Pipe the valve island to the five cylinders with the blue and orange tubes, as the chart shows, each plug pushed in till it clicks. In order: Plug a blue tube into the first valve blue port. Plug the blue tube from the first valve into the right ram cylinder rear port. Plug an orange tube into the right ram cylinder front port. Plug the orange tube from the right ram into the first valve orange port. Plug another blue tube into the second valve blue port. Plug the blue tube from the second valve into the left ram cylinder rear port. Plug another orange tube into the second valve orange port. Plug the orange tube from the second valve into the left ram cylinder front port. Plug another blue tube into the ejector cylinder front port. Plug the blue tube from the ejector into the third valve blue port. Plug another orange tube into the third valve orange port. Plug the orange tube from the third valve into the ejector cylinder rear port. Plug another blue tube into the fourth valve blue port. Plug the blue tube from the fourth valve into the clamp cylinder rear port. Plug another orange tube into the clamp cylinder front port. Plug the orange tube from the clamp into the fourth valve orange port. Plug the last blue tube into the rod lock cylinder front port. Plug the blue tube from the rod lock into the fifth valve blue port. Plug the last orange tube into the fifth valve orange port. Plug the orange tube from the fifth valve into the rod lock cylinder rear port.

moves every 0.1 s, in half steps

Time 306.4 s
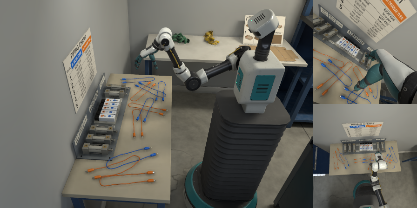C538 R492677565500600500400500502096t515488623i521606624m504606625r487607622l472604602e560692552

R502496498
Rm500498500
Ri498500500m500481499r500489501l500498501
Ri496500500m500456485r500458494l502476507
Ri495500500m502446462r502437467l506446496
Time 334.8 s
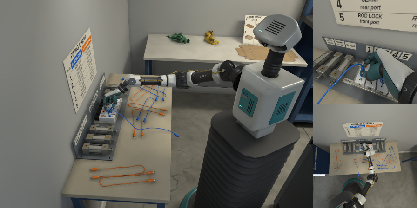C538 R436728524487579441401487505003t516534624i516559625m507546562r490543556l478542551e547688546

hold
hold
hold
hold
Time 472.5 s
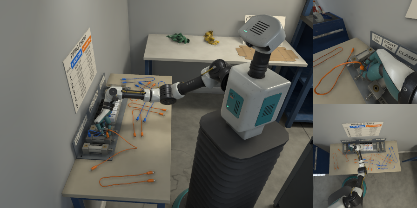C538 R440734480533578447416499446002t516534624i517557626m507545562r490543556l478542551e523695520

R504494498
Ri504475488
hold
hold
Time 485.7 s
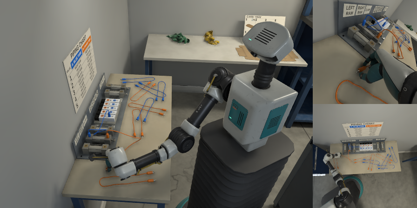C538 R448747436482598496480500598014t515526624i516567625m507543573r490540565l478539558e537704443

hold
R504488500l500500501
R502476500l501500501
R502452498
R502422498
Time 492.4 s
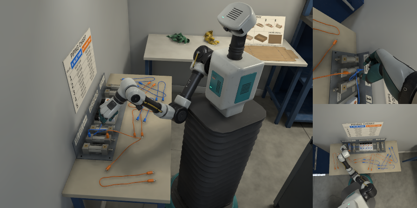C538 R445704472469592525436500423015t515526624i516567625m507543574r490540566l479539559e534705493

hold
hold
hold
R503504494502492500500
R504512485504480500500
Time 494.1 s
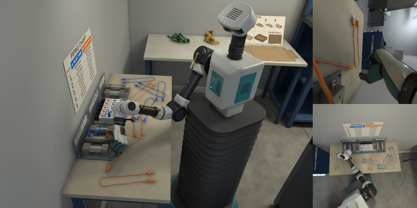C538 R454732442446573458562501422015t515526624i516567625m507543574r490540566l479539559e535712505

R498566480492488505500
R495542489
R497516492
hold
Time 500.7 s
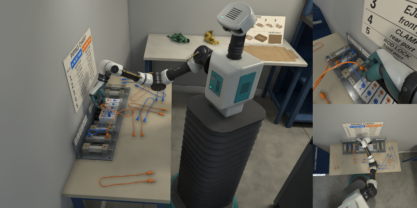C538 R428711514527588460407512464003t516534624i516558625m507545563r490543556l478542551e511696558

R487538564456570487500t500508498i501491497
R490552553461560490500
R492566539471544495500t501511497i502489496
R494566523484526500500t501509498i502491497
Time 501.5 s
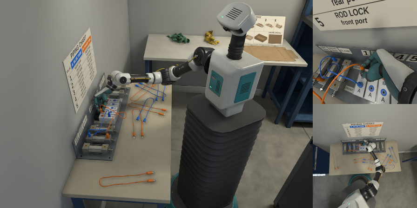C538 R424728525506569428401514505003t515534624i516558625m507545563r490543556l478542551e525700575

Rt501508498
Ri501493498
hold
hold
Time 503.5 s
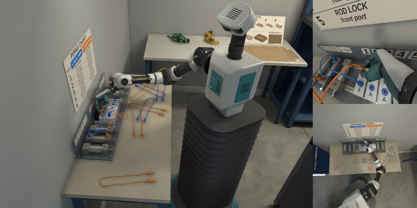C538 R425730525504567426401511505003t515534624i516558625m507545563r490543556l478542551e527701577

R504508498
R502508498
R502508498
R504508500
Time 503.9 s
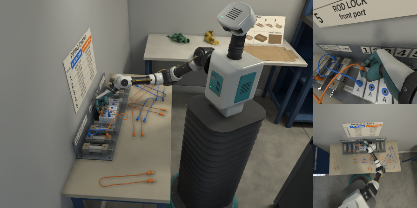C538 R425733525504567426401511504003t516534624i516558625m507545563r490543556l478542551e528701576

R506510499
R506514499t501509497i501491497
R504514498t501512496i501488495
R504508498t501513496i502487495
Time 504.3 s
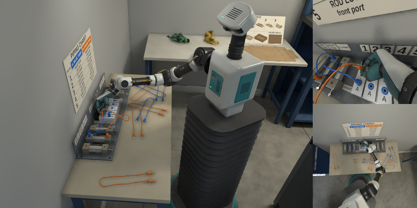C538 R425735525504567426401511505000t516536623i516555624m507545563r490543556l478542551e528702576

Rt501510497i502490496
Rt500504499i500496499m499500501r500499501l500500501
Rt500499500m499499503r500499503l501499502
Rt500500501i500499500m500499504r500499504l501499503
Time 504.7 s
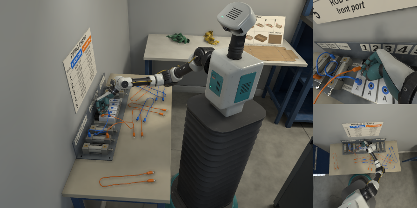C538 R426735525504567426401511505000t516539622i517553623m506544565r490542558l479541552e528702575

Rt499498502i499502502m500499510r500498509l501498508
Rt499499502
Rt500502501i500500501l500499504
Rt500504500i501496500
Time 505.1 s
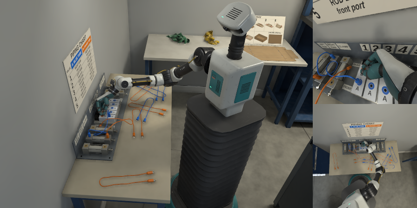C538 R426735525504567426401511505000t515539624i516554625m506543574r490540566l479539559e528702575

Rt500505500
Rt500508497i501492497m500500499r500500499l500500499
Rt502517493i503484493m500500497r500500497l500500497
Rt501513495i502488495l501500497
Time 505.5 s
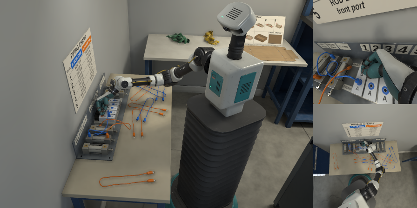C538 R426735525504567426401511505000t516543624i521551625m506543572r490540564l479539557e528702575

Rt500504499i498496499m500500497r500500497l501501497
Rt499502499i496498499m500500497r500500497l501501498
Rt500503499m500500497l500500498
Rr499501498l500500499
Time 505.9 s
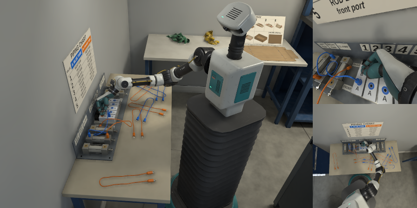C538 R426735525504567426401511505000t514541624i517552625m506543568r490540561l479540555e528702575

hold
R502492498r500501500
R502488498
hold
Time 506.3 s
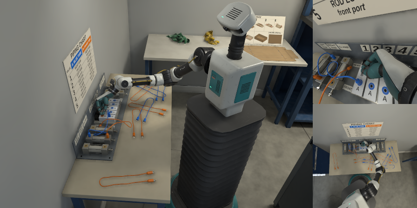C538 R426734525504567426401511505000t514541624i517552625m506543568r490541560l479540554e528702576

hold
Rt501503499i501497499
R502490498t501502499l500500501
R502474498t501497499i500503500m500500502r500500502l500500502
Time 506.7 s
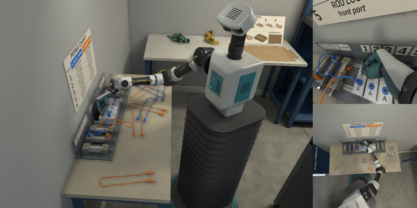C538 R426733525504567426401511505000t515541624i517552625m506543568r490541561l479540555e528702576

R500450496504494504500t500490500i498510501m500500505
R501416492515484508500t500488500i498513500m500500506r500500502l500500502
R500402484526470515500m500500502r500500502
R502418478537454522500m500500502l500500502
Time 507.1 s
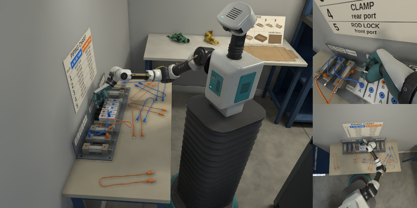C538 R425719523509576436400504492010t515529624i515565625m506543573r490541563l478540557e524698578

R501450474543440527500m500500501r500500502
R503472470543434529500
R502484468542430530500l500499501
R506492465538428530500r500499501
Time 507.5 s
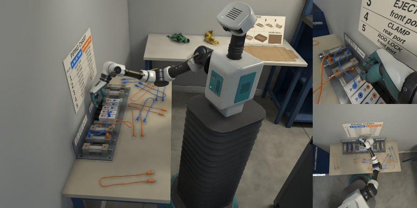C538 R426715519514593466415494448012t515528624i515566625m506543574r490541565l478539559e515696566

R506494463533426529500
R508496461531426529500t500501501
R508496459527424529500
R508500459523424530500
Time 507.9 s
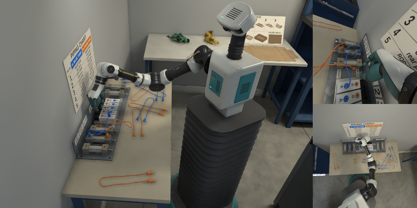C538 R426715512506599492453495412011t515529625i515566625m506543574r490540566l478539559e507695552

R508508461519426526500
R512524462515436523500
R515534470510450517500
R514534482505472511500
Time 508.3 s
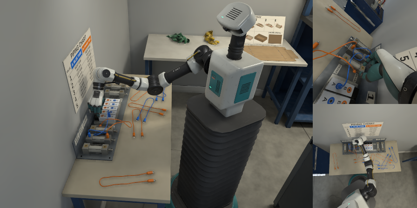C538 R427720505493600500493500400011t515529625i515566625m506543574r490540566l478539559e505694541

R511524495503488506500
R508512499
hold
hold
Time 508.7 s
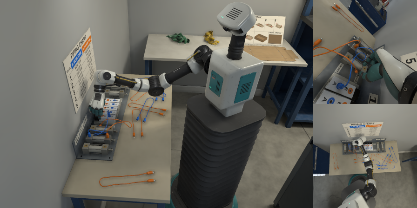C538 R428723505491600501495500400011t515529625i515566625m506543574r490540566l478539559e506695541

R508512497
R514528498
R518538498
R518534498498500500500
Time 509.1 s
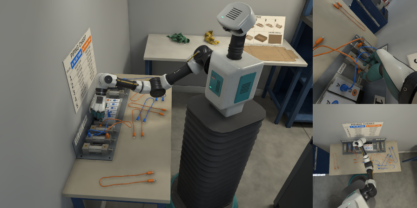C538 R430729505492600501495500400011t515529625i515566625m506543574r490540566l478539559e508698542

R516528498
R512520499
hold
hold
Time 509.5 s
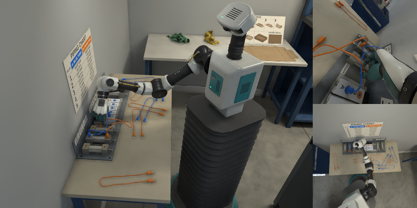C538 R432733505492600500495500400011t515529625i515566625m506543574r490540566l478539559e510700543

R502496500
Rt500506500i500497501
hold
Rt500506500i500495500
Rt500506500i500493500
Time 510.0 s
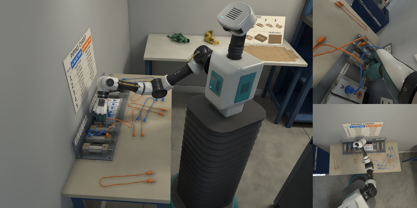C538 R432733505492600500495500400002t515535625i515562626m506543574r490540566l478539559e510700543

Rt500505500i501493500
Rt500505500i501493500
Rt500506500i501493499
Rt500507499i501492498
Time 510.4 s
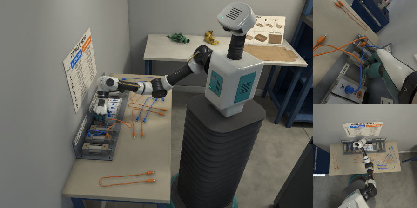C538 R432733505492600500495500400000t515540625i516555627m506543574r490540566l478539559e510700543

Rt500507499i501492498
Rt500505498i501493498l501500500
Rt501510496i502487496m500500498r500500499l501500499
Rt501516493i503482493m500500497r500500497l501500497
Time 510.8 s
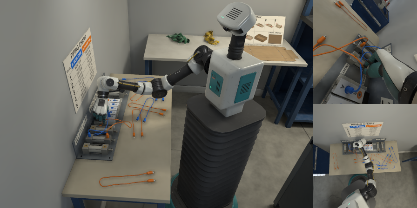C538 R432733505492600500495500400000t515540625i516553626m506543573r490540565l479539559e510700543

Rt501518493i503482493m500500497
Rm500500497r500500497l501500497
Rm500500497r500500497
Rm500500497l500500498
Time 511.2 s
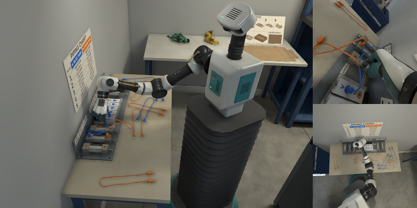C538 R432733505492600500495500400000t516543624i522550626m506544569r491540561l480539555e510700543

Ri497485494m500500497r499500497l500500498
Rm500500497l500500498
Ri496487494m500500497r500501497l500501498
Rt502516495m500500497
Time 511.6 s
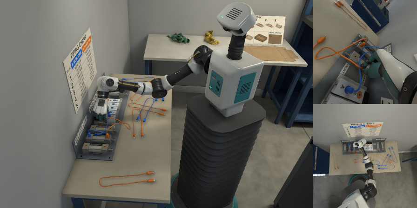C538 R432733505492600500495500400000t514544624i525545624m506544565r490541558l479540552e510700543

Rl500501499
Rm500501498r499501499l500501499
hold
Rm500501499r500501499l500501499
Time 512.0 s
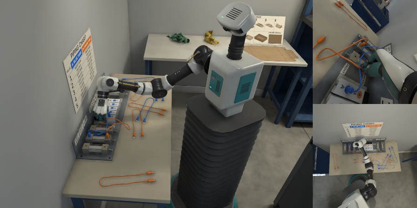C538 R432733505492600500495500400000t514545624i525545624m506545563r490542557l478541551e510700543

Rr500501499
Rr500502499
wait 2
R504486500
R508472499
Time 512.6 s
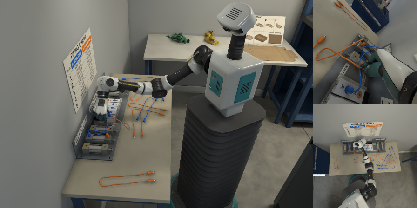C538 R432733505492600500495500400000t514545624i525545624m506545563r490543556l478542551e510700543

R512446499
R516426496
R519408494500496502500
R527402489500492504500
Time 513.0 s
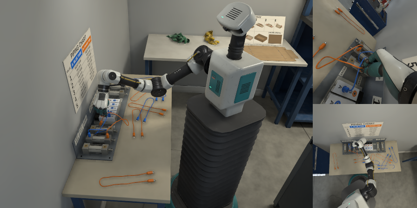C538 R434720505491600500496500400000t514545624i525545624m506545563r490543556l478542551e509699545

R540406481499478512500
R553420472498466518500
R568444458497454525500
R579466449495450529500
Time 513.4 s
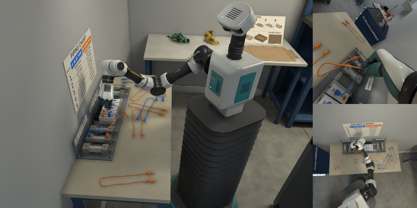C538 R443704499479598496516500401000t514545624i524545624m506545563r490543556l478542551e509698546

R584488440491448529500
R584502438489446527500
R580518439485444526500
R574532440483444526500
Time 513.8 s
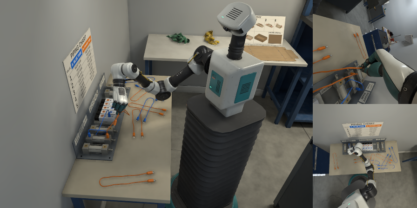C538 R459704487464591479551500414000t514545624i524545624m506545563r490543556l478542551e517706544

R564546443481446524500
R556558445478446523500
R547568449478448519500
R537574452478450517500
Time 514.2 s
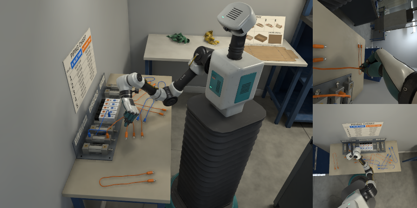C538 R470715475463580453579500438000t514545624i524545624m506545563r490543556l478542551e527714540

R529582453477454515500
R523584453477458511500
R515584452481464508500
R509580453485470508500
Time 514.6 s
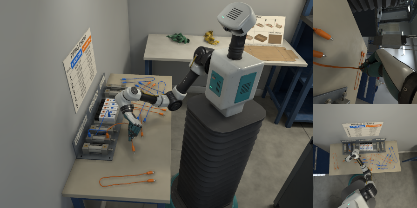C538 R474732465474569432593499464000t514545624i524545624m506545563r490543556l478542551e532717534

R503572455489478505500
R502560464492488503500
R501540474
R502522484500498502500
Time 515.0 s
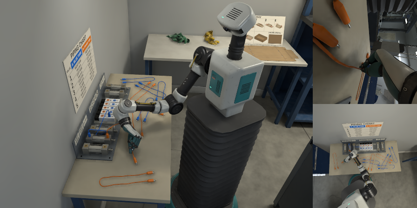C538 R475744458480564426596499474000t514545624i524545624m506545563r490543556l478542551e533717526

R501508492
hold
hold
hold
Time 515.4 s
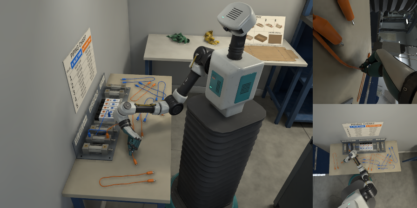C538 R475746457480564426597500474000t514545624i524545624m506545563r490543556l478542551e533717524

R510494501
R523490504
R539488510
R552488512
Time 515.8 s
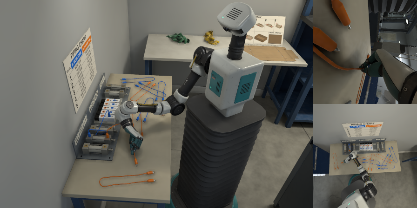C538 R478745458480564426597500474000t514545624i524545624m506545563r490543556l478542551e536718526

R562496515
R562502515
R556508514
R544510511
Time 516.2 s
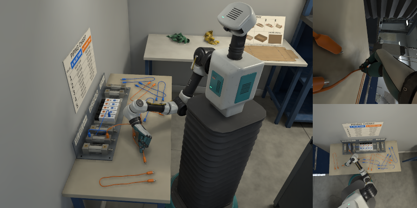C538 R490745461480564426597500474000t514545624i524545624m506545563r490543556l478542551e546723530

R529508507
R516504502t502515495
R508500499t502507498i494497498m500499503r500499502l500499501
Rt501491500i493509501m500499506r500498505l501498506
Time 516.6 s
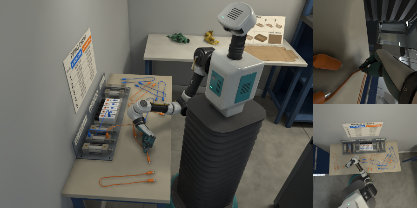C538 R494747462480564426597500474000t513546624i523546624m506545563r490543556l478541551e550724531

Rt503482500i494521502m500499509r500496507l501498505
Rt506478500i497524501m500500507r500498507
Ri497518500m500500505l500500502
Rt500494500i498506500r500500502
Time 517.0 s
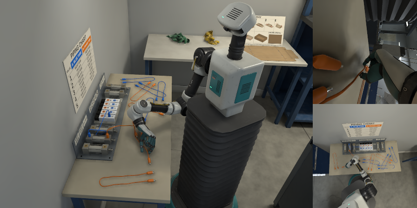C538 R494747462480564426597500474016t515526624i516569625m506544573r490540564l479539556e550724531

Ri499500500r500500502l500500502
Rm500500501
Rl500500502
hold
hold
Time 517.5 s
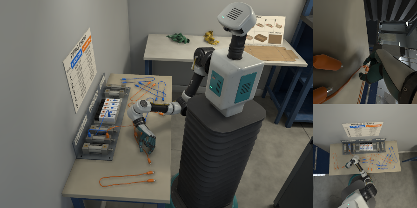C538 R494747462480564426597500474017t515524624i515569625m506543574r490540566l478539559e550724531

R502482498t500502500i500499500l501500500
R499464494t500507499i500494499m500500498r500501498l501500499
R485442473t500502500i500499500m499500500r500500499l501500500
R470434449498496500500t501506499i501494499m500500499r500500498l500500499
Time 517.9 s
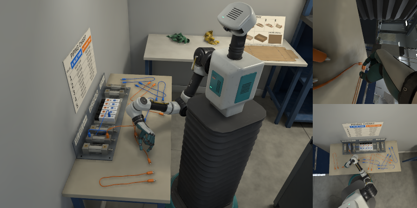C538 R492739459480564426597500474012t515529624i516566625m506543573r490540565l479539559e548723530

R458450428498494500500t500501500i500499500m500500501r500500501l500500501
R453472425498492500500t500506499i500494499m500500499r500500499l500500499
R465488439498492500500t499496501i499503501m500500501r500500501l500500501
R478490462
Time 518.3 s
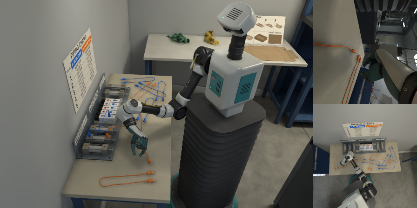C538 R484734446485563424598499480009t515530624i515565625m506543574r490540565l479539559e538717515

R492494483498498500500t500495501
hold
R502496500
hold
hold
